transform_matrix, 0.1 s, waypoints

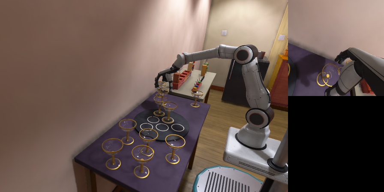R 727 -182 146, -1 0 -100, 97 -23 -1, 117, tips 22 -3 177, 34 135 178, 9 136 178, -14 57 94, -30 55 84. Base. Camera 245 1079 674, 42 -81 -42, -87 -48 5
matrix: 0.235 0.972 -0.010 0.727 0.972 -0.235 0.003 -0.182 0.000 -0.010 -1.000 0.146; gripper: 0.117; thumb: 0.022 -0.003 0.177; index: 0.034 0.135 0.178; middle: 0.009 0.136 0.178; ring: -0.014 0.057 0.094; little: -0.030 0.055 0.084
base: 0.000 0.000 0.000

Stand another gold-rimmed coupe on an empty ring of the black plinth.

matrix: 0.235 0.972 -0.009 0.727 0.972 -0.235 0.003 -0.181 0.001 -0.010 -1.000 0.119; gripper: 0.092; thumb: 0.022 0.009 0.177; index: 0.034 0.124 0.178; middle: 0.009 0.122 0.178; ring: -0.014 0.056 0.092
